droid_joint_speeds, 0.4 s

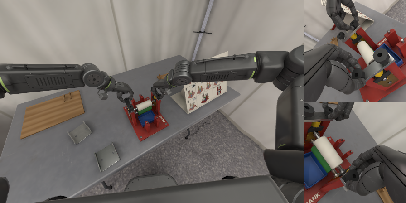R joints 109 42 -117 113 75 -41 37, 506 -77 928, -1 -2 -100, 73 68 -2, 18, tips 12 25 104, 20 55 105, 4 55 105, -9 33 51, -18 33 46. L joints 111 44 -120 110 103 -35 -7, 491 93 928, -1 3 -100, -43 90 3, 18, tips 14 -25 104, 19 -54 105, 5 -55 104, -8 -33 50, -17 -33 45. Torso joints 668. Base. Camera 130 -7 1333, 64 -6 -77, -9 -100 0

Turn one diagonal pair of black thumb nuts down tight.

[0.05, -0.56, 0.01, -0.03, -0.13, -1.28, 2.17, 0.96, -0.001, -0.016, 0.007, 0.002, 0.006, 0.003, 0.001, 0.009, 0.003, 0.000, 0.002, -0.004, -0.001, 0.003, -0.004, -0.44, -0.43, 0.52, -0.91, 0.75, -1.41, -2.27, 0.97, -0.002, 0.005, 0.003, 0.003, -0.006, 0.003, 0.001, -0.004, 0.002, 0.001, -0.002, -0.005, -0.001, -0.003, -0.004, -0.001, 0.000, 0.000, 0.000]
